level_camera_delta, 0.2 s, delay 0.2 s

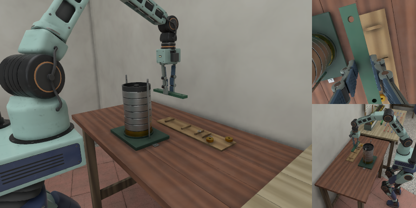R 56 182 884, 1 100 1, 79 -1 61, 27. Base. Camera 373, -1 27 96, 100 2 0

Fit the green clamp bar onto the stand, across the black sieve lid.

R453416473499501501473 B500500500
